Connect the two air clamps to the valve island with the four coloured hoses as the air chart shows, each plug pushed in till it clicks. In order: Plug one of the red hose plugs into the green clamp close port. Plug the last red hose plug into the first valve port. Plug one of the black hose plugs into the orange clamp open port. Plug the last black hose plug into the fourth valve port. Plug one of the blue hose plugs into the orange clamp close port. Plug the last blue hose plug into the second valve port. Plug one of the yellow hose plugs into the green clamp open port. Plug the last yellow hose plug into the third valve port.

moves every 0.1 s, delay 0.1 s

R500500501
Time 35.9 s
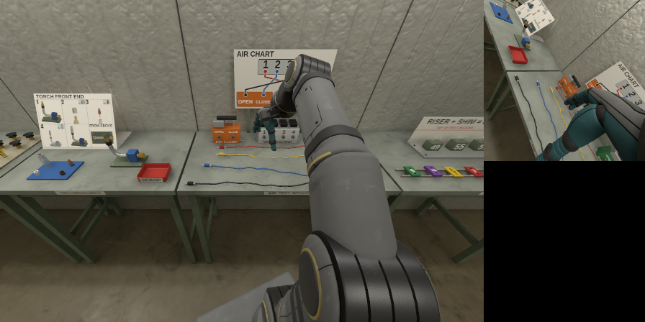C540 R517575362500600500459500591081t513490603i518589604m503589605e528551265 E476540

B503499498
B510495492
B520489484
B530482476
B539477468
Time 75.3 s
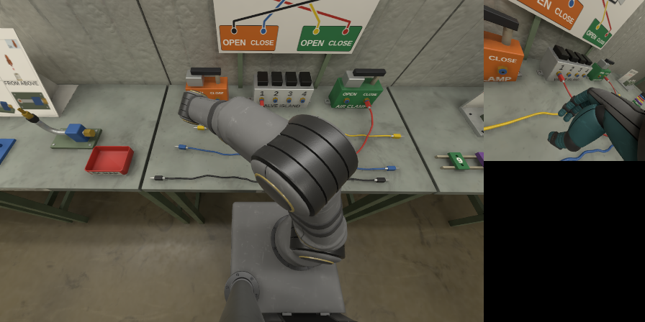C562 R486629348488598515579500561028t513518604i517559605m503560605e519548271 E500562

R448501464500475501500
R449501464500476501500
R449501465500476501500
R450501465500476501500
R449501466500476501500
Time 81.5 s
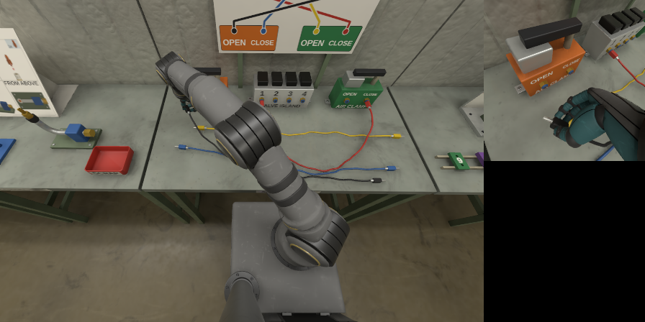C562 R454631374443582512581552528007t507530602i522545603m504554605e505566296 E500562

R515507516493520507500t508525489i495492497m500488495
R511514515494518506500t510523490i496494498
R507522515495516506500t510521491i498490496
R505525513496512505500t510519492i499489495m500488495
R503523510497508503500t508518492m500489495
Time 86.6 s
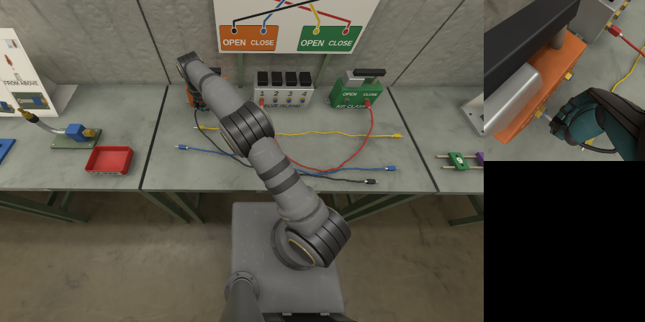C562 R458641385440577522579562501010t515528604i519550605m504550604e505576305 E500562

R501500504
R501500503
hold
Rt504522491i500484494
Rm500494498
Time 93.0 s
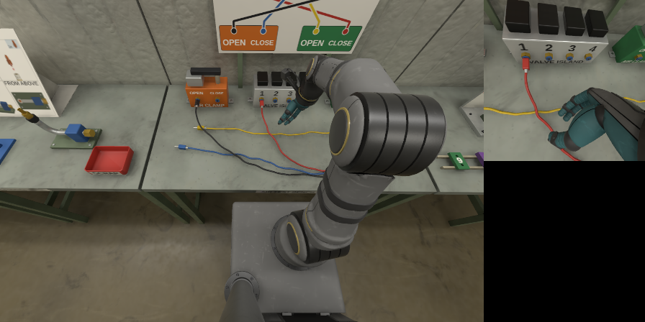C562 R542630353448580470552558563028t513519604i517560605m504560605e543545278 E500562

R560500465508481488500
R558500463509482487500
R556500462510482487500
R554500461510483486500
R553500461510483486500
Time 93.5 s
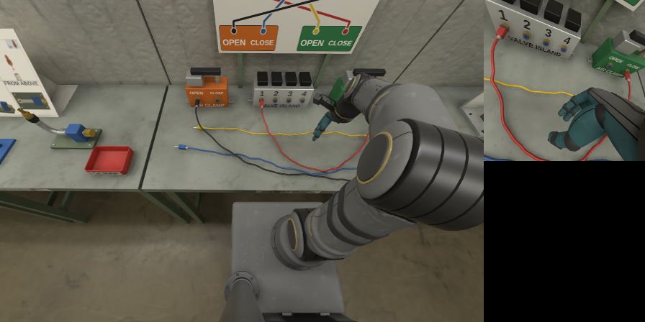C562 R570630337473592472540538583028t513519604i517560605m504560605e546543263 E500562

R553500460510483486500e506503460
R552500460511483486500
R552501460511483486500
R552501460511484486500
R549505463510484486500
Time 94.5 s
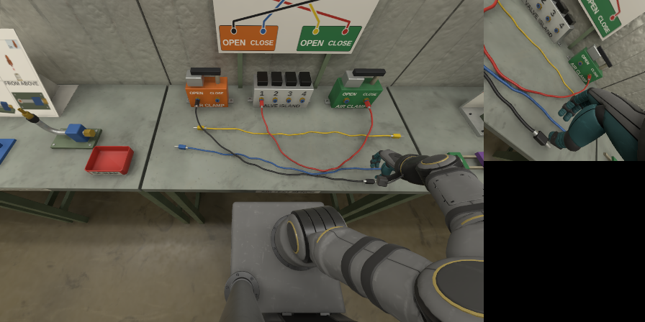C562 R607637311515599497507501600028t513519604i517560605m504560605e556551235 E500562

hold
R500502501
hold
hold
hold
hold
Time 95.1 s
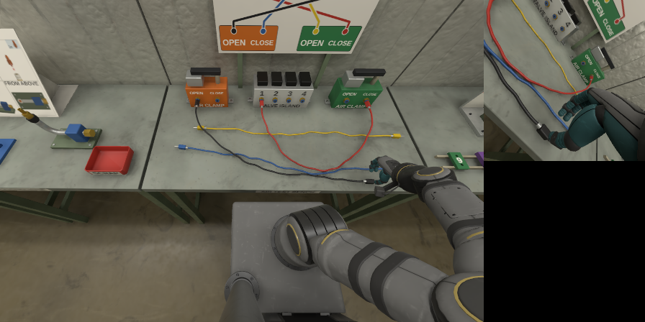C562 R607640310517598499505500600028t513519604i517560605m504560605e558552234 E500562

hold
R499500502
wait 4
R503510500500499500500
R505519500
R507526501
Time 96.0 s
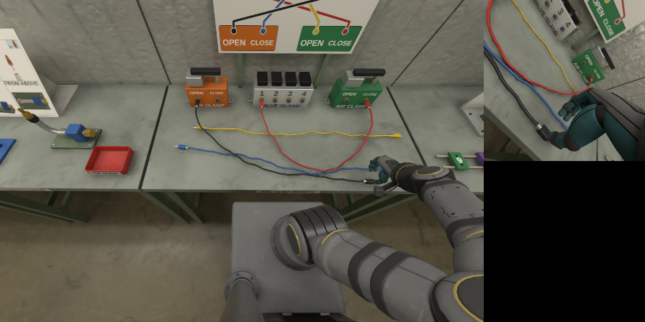C562 R608641310518598500505500600028t513519604i517560605m504560605e560553234 E500562

R506526501499499500500
R505523501
R503519500
R502512500500500500500
hold
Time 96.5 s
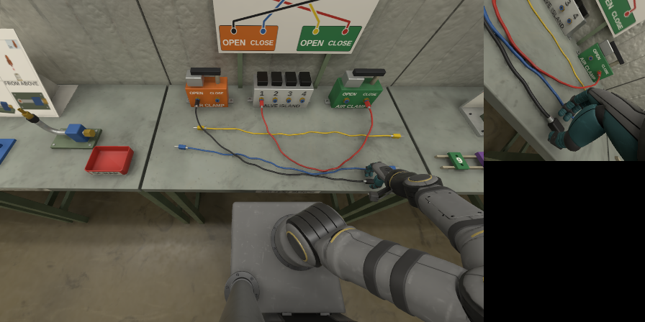C562 R610651310517598499504500600028t513519604i517560605m504560605e568555235 E500562

hold
hold
Rt500502500i500497500m499498500
Rt500508500i500492500m499492500
Rt500504500i500496500m500498500
Rt501515496i500490497m500496498
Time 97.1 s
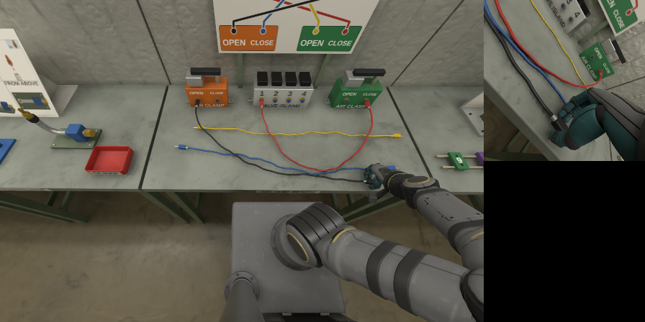C562 R610652310517598499504500600019t513524604i517555606m503555605e569556235 E500562

Rt503527489i500482493m501491496
Rt504534483i499477490m500487495
R500498502500499500500t504529485
R500488506500497500500i498479490
R500476512500494500500t505529484i497479490m501489496
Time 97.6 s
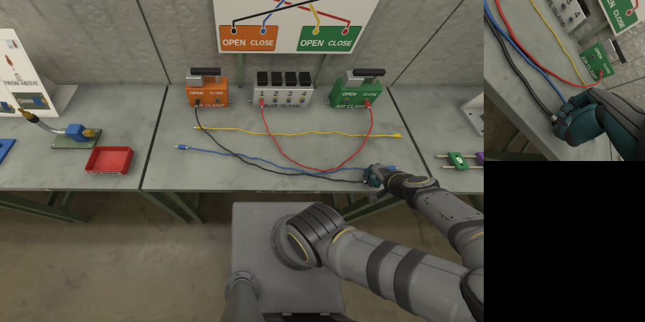C562 R610651310517599500503500600009t512530603i519551604m503553604e568555235 E500562

R499464520500489500500
R495460528500485500500m501490496
R489465537500481500500
R482474544500479500500t504528485
R476484549500477500500t504527486i498480491m500490496
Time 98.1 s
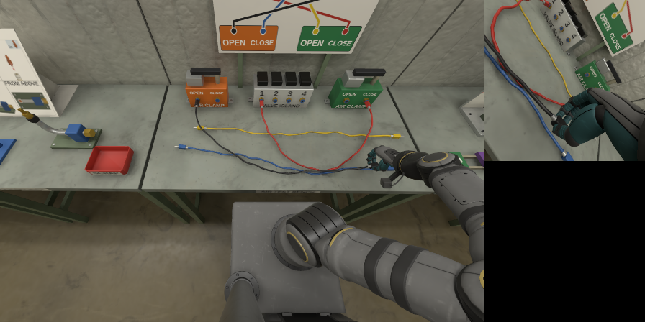C562 R607637322517598503481500598009t513530603i519551605m504553604e569554238 E500562

R473489551500476500500
R472492551500476500500t504526487i499481491m500491496
R472492550500476501500t504525487
R472493548500476501500t503525488m501494497
R472494546501476500500
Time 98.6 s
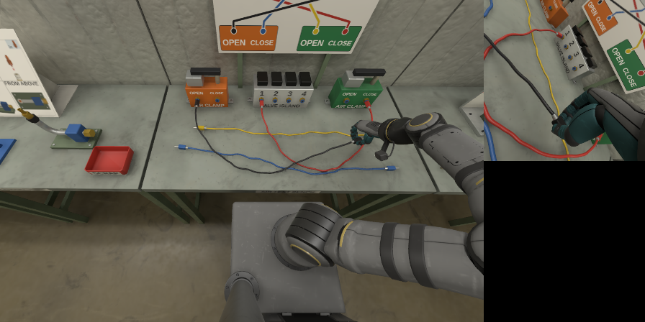C562 R594633345514599509446501584008t514530603i513552604m503550604e580557250 E500562

R472495543501476500500
R472495540501476500500
R471496537500476500500
R471497533500476500500t501525487i503480491
R471498530500476500500
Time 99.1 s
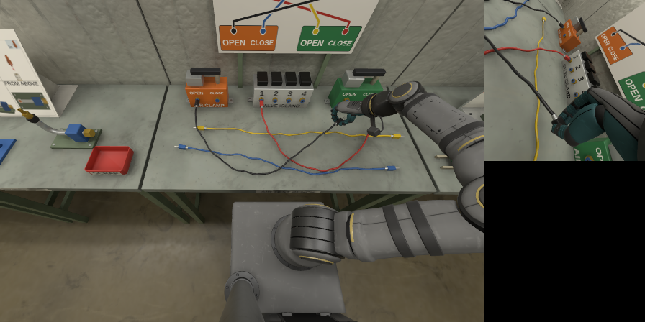C562 R583631360511599513422500563009t514530603i515552604m503551604e589563265 E500562

R471499526501476500500
R471500523501476500500t501525488i498482492m500492497
R471500520501477500500
R470500519500477500500
R471502518500477500500t506524489i495487494m500489495
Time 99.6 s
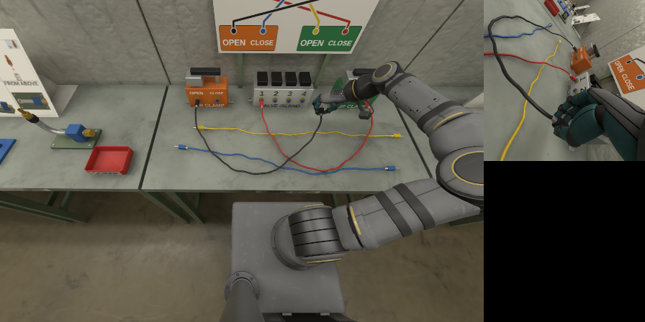C562 R571631369506598517406500533007t509531602i522547603m504554605e592570279 E500562

R474506518500478500500t507523489i495490495
R479511517500479500500t507522490m500489495
R487518516500482500500t507522490m500490496
R493524514500485500500t506523489i498486494
R498524511500490500500t506524489i498484493
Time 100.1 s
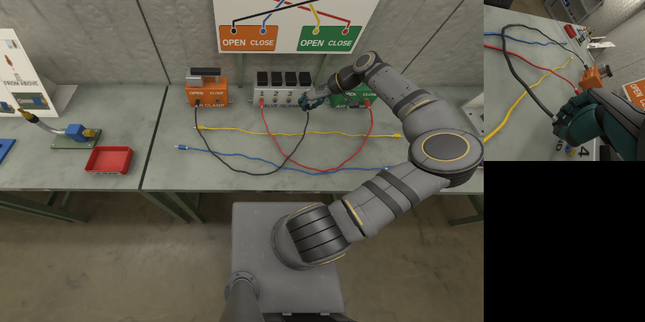C562 R562638377500599517400500502009t512530603i518550604m503552604e592579293 E500562

R499519508500494500500
R500511505
hold
Rt504524489m501494497
hold
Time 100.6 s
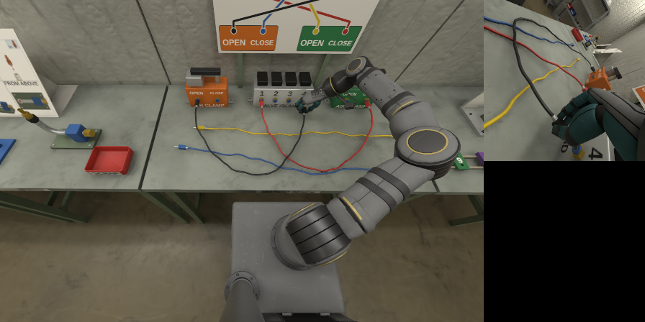C562 R562642378500599517400500499009t513529603i516551605m503550604e592583297 E500562

hold
hold
hold
R500499499
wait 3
R501499502497497500500t503523490i501483493m501495498
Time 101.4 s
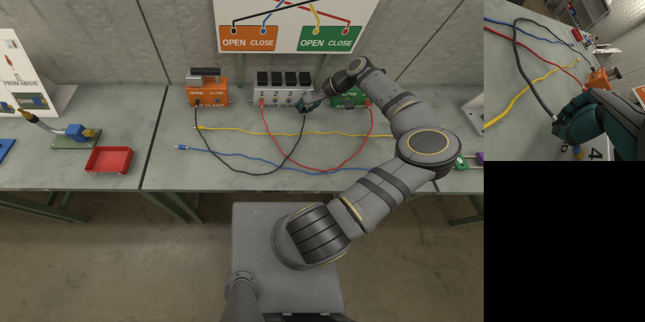C562 R562642378500599517400500499009t513529603i516551605m503550604e592583296 E500562

R501499504494494500500
R502499506491492500500
R501500507491492500500
R501500508493494500500
R500500508t505522490i496485494
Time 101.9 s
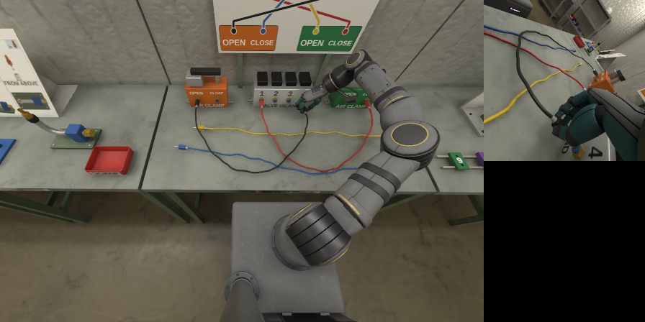C562 R563641380498600507401499489009t512529603i520550605m504552604e587587305 E500562

R500499507
R500499506
R500499505
R500500504t505523490i500483493m500494497
R501500503t505525489i501480492m500492497
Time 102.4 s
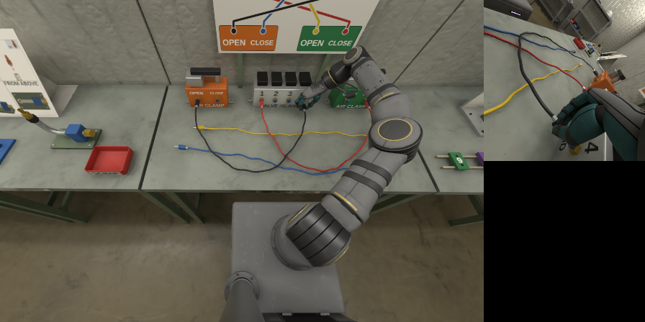C562 R563641382498600506401499488009t513529603i516552605m504551604e585589308 E500562

R500500503
R500500504
R500499505t503524489
Rt503523491i497483493m500493497
Rt503521491i496484493m500494497
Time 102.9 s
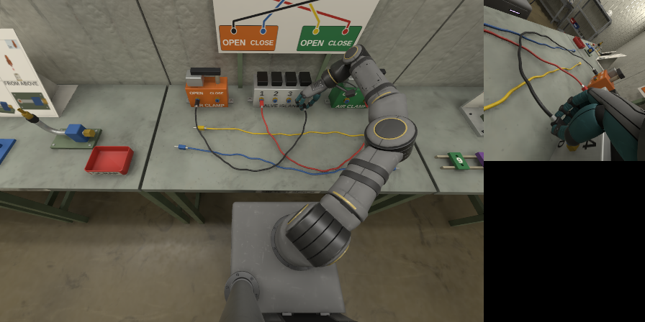C562 R563641384498600506401499489009t514529604i521550605m504551604e583590310 E500562

Rt503520492i496485493
Rt503519493i497486494m500495498
Rt503518493
Rt503519493i500486495
R500500501t504528486i499480491m501492496
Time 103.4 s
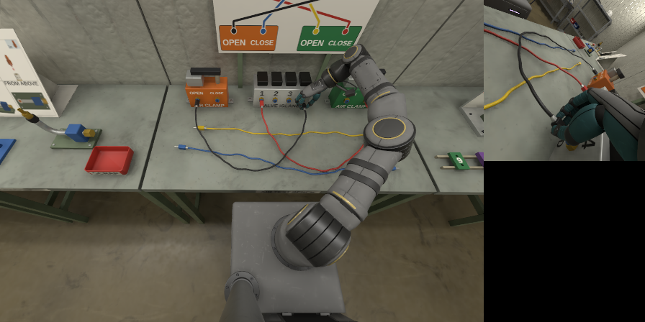C562 R563641384498600506401499488010t513528604i518551605m503551604e583590310 E500562

R500500503t505533482i498476488m501490495
R500500505t505534481i499475487m501488495
R501500506
R501500506i499474487
R500500505
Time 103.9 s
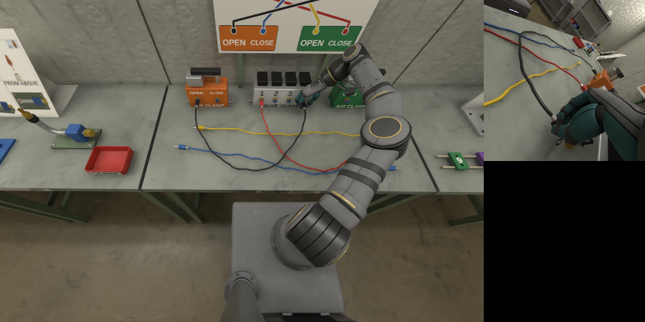C562 R563641386498600506401499488008t514530604i517551605m505550605e582591312 E500562

R500500505
R500500505
R501501505
R501500506
R501500506
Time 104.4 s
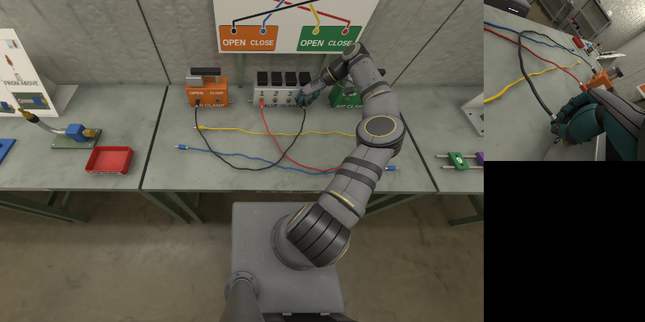C562 R563641387498600505401499488008t515530604i518551605m505550605e581592313 E500562

R501500507
R501501507
R501501507
hold
R501500505t502532482m499488494
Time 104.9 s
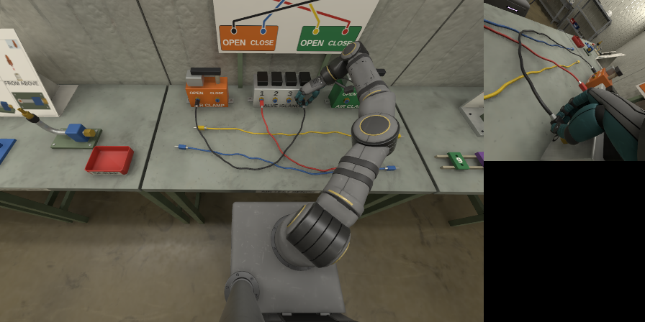C562 R563641388498600505401499488008t516530604i518551605m505550605e579594315 E500562

R501500504
R501500501
R501500498
R501500496
R501500495
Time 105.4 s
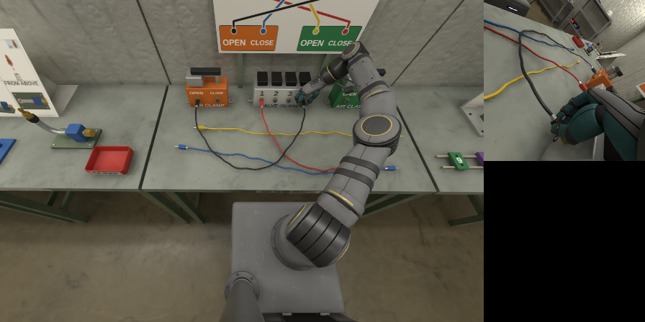C562 R563641387498600506401499488008t514530604i517551605m503550605e580593313 E500562

hold
hold
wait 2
Rt501518493i500486495m501494497
Rt501500500i500499500m500499500
Rt500499500i500501500m500501500
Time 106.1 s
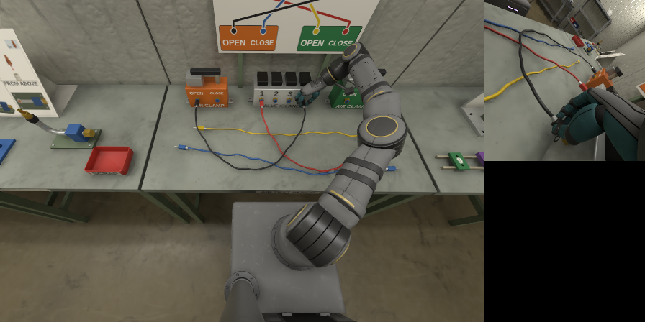C562 R563641386498600506401499489009t513529604i518551606m503551605e581592312 E500562

Rt500499500i499502500m500502500
Rt501499500i500502500m500502500
Rt501498500i500502500m500503500
R500500500t501491500i500508499m500508500
Rt500492500i500507499m500507500
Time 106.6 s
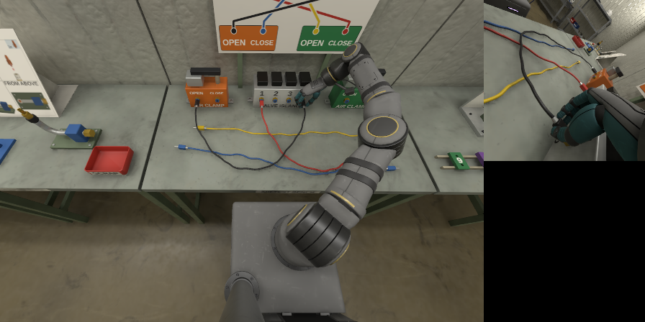C562 R563641386498600506401499489016t513526604i517555606m503554605e582592312 E500562

Ri500504500m501504500
Rm501501500
R500493498
R500481494500501500500
R500471484500506501500e511472479
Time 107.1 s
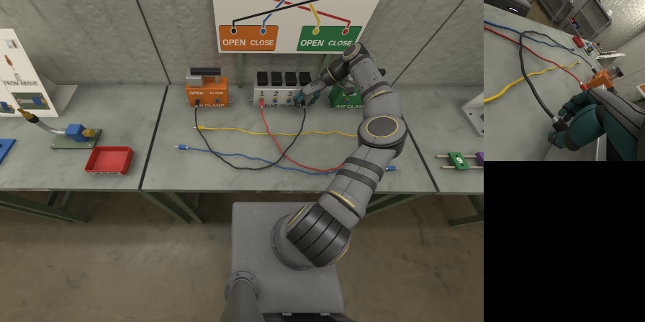C562 R563640386498600506401499489028t513519604i517560606m503560605e582591311 E500562

R500468471499513501500e521462460
R496472463498519502500e523458448
R489480462497523503500e519462446
R479488469496524504500e510467454
R470494478496524504500
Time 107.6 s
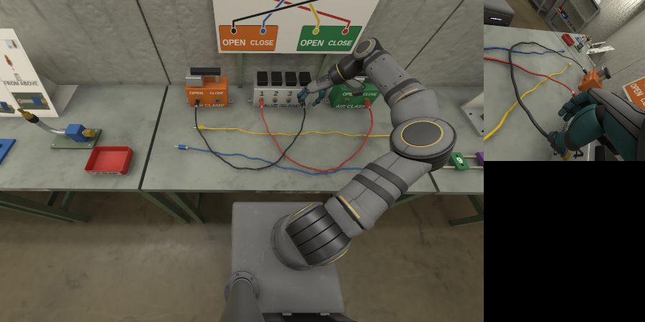C562 R561629374498600505401497510029t513519604i517560606m503560605e589575293 E500562

R464498485496524504500
R461500489497524504500
R460501490497525503500
R460501490497524503500
R460500490497524503500
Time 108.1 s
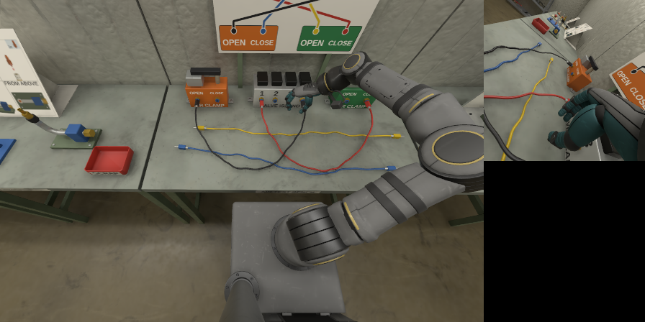C562 R544629367494600501412494548029t513519604i517560606m503560605e586564283 E500562

R460500490497524504500
R459501490497524504500
R459501490497524503500
R457501490497524503500
R455501489497525503500
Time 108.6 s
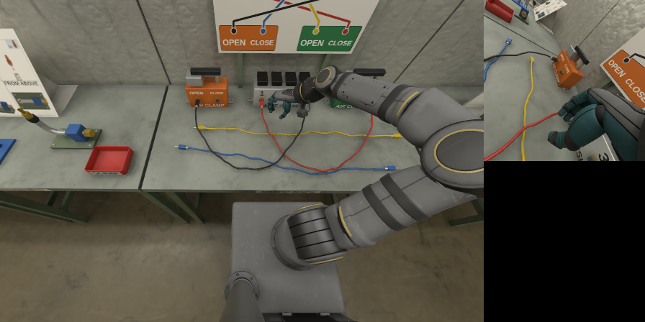C562 R529629363490599499432493573029t513519604i517560606m503560605e573553277 E500562

R452501488497524503500
R449501487498524503500
R449501487498523503500
R451502487498521503500
R453503487497519503500
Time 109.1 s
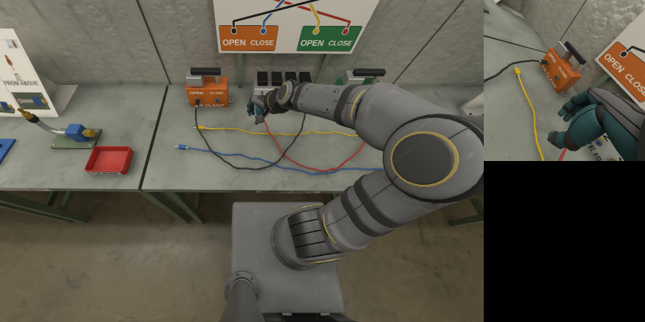C562 R508629358486599500461494592029t513519604i517560606m503560605e549544272 E500562

R453503488497517503500
R452503487497515502500
R449501487498514502500
R443500486499514502500
R437500485499515503500
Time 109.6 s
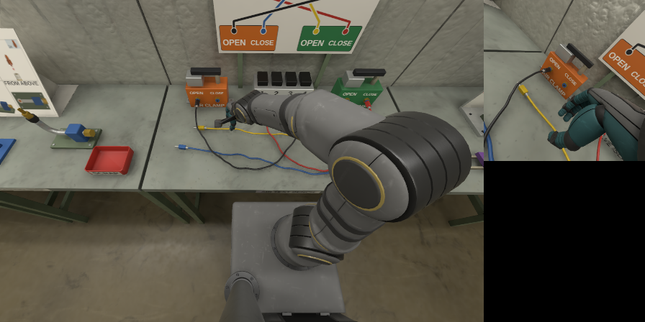C562 R488630353483599500484497599029t513519604i517560606m503560605e535544270 E500562

R433501484499514503500
R432502483499514503500
R434506483499514502500
R438512484499513502500
R453521488499511502500
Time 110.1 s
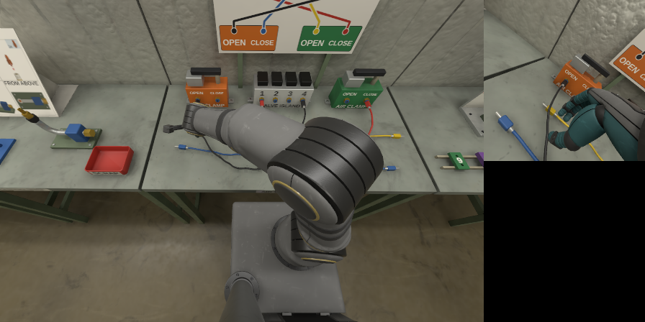C562 R460632346481598502504499600029t513519604i517560606m503560605e516549270 E500562

R470527493499508502500
R486522497
R496512499
hold
hold
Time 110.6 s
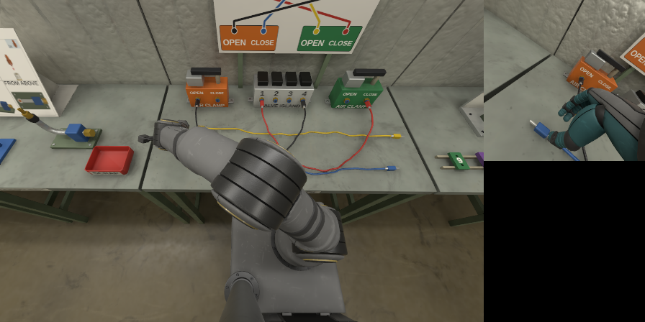C562 R449640343480598503513500599029t513519604i517560606m503560605e507553269 E500562

R501500501
hold
R500504501
R497513502500501500500
R495521503
R494525503
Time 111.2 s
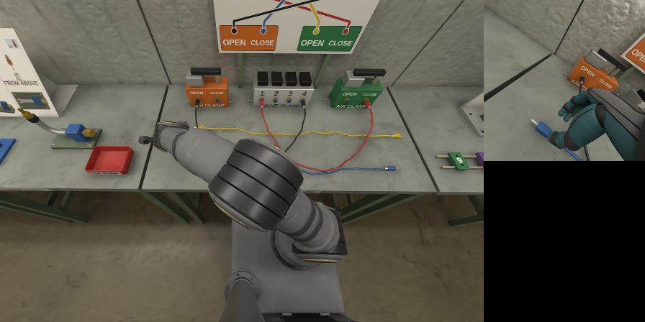C562 R449642343480598503514500599029t513519604i517560606m503560605e504555270 E500562

R495524503
R497521502
R498516501
hold
R500504500
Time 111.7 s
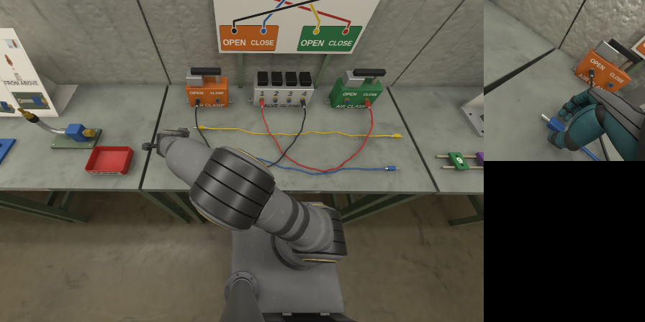C562 R447651344480598503514500599029t513519604i517560606m503560605e499560270 E500562

hold
hold
Rt500502500i500496499m500498500
Rt500507500i500494499m500493500
Rt500510500i500494500m500490500
Rt500507500m500496500
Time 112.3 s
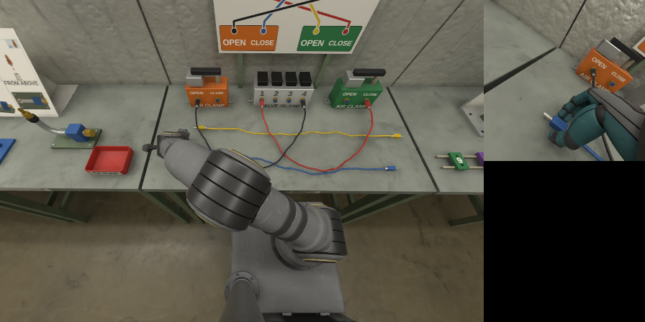C562 R447652344480598503514500599015t513525604i517554605m504553605e498560270 E500562

Rt500503500i500496500m500496500
Rt500499500i500498500m500500501
Rt501511496i500492497m500496498
Rt503525489i500484493m500492496
R501499501t504534482i499479489m500488494
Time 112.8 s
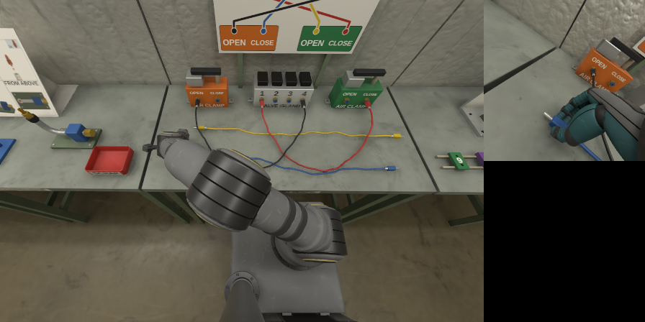C562 R447652344480598503514500599010t513528604i518551605m503551604e498560270 E500562

R501488503499503501500i499479490
R501474507499506501500t503527487i498483492m501491496
R503462512498510502500t502522490i498487494m501492497
R505457517498514503500t502521491i499487495m501493497
R511463522497518504500t502520492i499488495
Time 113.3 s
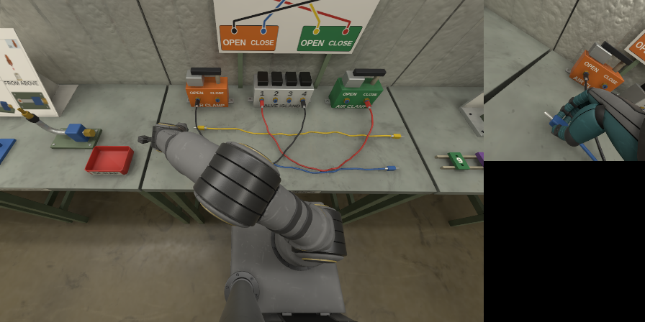C562 R447642347478597503524502597009t513529603i518551604m504551604e502557272 E500562

R515473526496521504500t502518493i499488496
R519483528496523505500m500493497
R521489530496523505500t502517494i500489496
R522491529496523505500m500494498
R522492529496523504500
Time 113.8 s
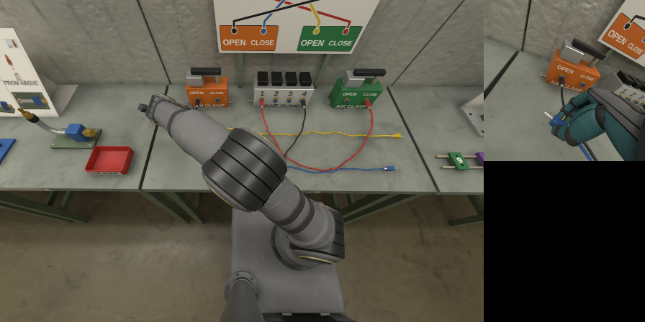C562 R454634358473596506553510585010t513529604i518551605m503551605e503558277 E500562

R522493527496523504500t501517494
R522494525496523504500
R522495523496523505500t502520492i499488495m501493497
R522496521496524505500t502522490i499487494m501492496
R522497519496524505500t501515494i499491496m500494497
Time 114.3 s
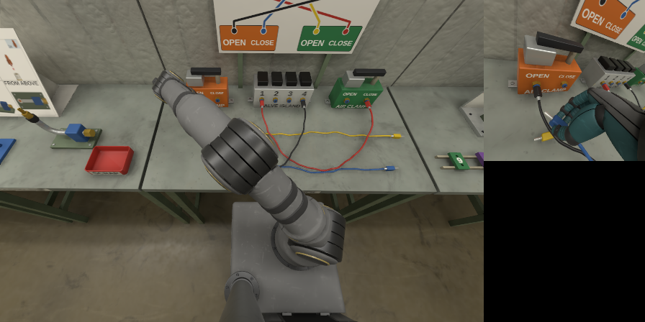C562 R463631369469595510577518562010t513529604i518550604m504551605e502561284 E500562

R522498517496523505500i499491497
R523499514496523505500t502516494i499490497
R523499512496523505500t502518493i499489496m501493497
R523500510496523504500m501493497
R522501510496523504500t502517493
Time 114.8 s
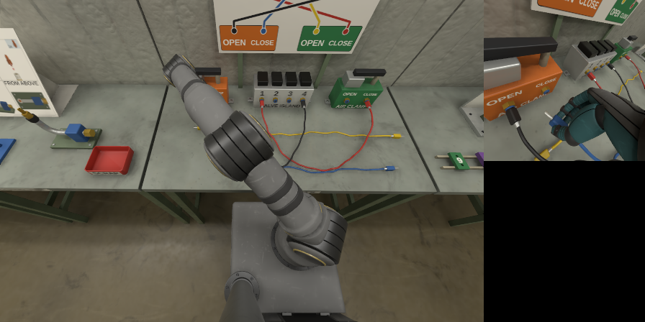C562 R472631375467593516591527531010t513529604i518551605m504551605e501565290 E500562

R520505510496522504500
R517509511496520504500
R512517512497517504500
R507524513497514503500
R503525511498510502500
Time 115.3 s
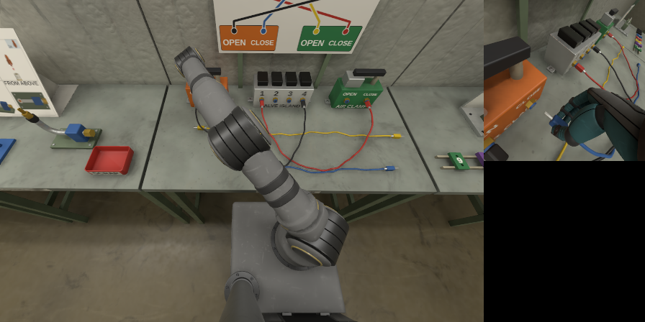C562 R478636380467592520594533503010t513529604i518551605m504551605e501570297 E500562

R502520509499506502500
R502511505
R502505502
hold
hold
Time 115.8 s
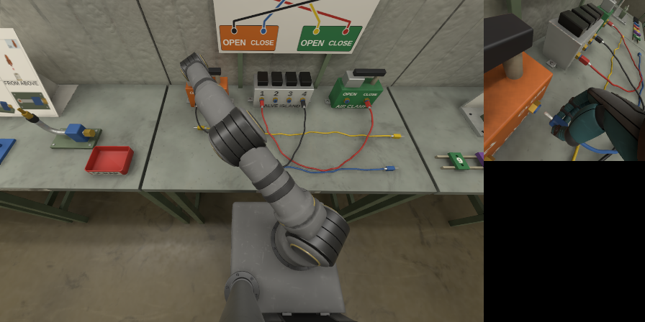C562 R478642382467592521594535498010t513529604i518551605m504551605e501574300 E500562

hold
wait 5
R501499504498499500500
R500499506496498500500
R500499508496498500500
R500500506
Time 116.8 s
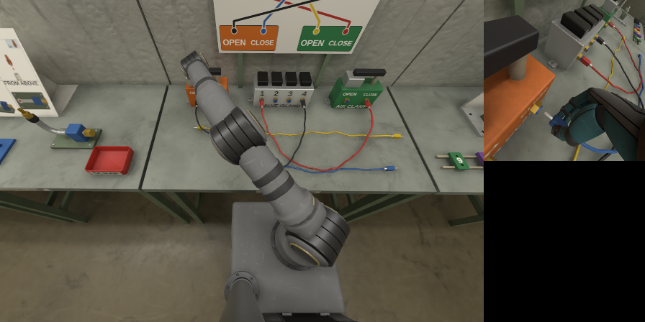C562 R478641383467593518594534498010t513529604i518551605m504551605e501576302 E500562

R501500505
R501500504
R502499504
R502499504
R502499504
